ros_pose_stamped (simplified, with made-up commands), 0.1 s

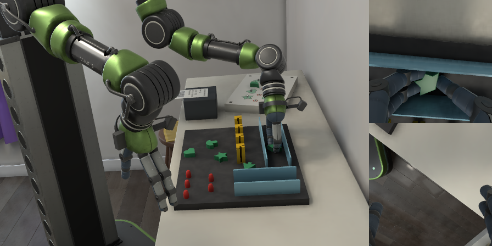R 666 -124 174, 0 0 -100, 100 0 0, 126, tips 0 -75 146, 12 74 147, -12 74 147. L 582 352 35, 0 0 -100, 73 -68 0, 15, tips 0 15 145, 12 -15 146, -12 -19 146. Base. Camera 1334 -499 656, -73 53 -42, 63 77 -11
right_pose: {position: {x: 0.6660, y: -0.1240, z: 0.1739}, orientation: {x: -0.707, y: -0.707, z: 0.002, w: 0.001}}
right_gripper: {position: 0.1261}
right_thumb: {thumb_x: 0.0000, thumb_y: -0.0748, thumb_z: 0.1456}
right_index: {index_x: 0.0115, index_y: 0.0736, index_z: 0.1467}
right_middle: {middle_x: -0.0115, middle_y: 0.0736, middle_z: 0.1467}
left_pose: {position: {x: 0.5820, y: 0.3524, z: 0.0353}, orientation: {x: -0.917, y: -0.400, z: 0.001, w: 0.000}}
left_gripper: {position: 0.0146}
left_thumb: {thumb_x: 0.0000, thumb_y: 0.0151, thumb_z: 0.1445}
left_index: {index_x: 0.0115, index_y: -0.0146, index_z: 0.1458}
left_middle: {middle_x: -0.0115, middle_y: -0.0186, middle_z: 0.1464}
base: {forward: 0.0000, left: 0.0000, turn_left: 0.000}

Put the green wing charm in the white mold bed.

left_pose: {position: {x: 0.5813, y: 0.3534, z: 0.0497}, orientation: {x: -0.917, y: -0.398, z: -0.001, w: 0.001}}
left_gripper: {position: 0.0004}
left_thumb: {thumb_x: 0.0000, thumb_y: 0.0027, thumb_z: 0.1397}
left_index: {index_x: 0.0115, index_y: -0.0052, index_z: 0.1419}
left_middle: {middle_x: -0.0115, middle_y: -0.0060, middle_z: 0.1419}
base: {forward: 0.0001, left: -0.0002, turn_left: 0.000}
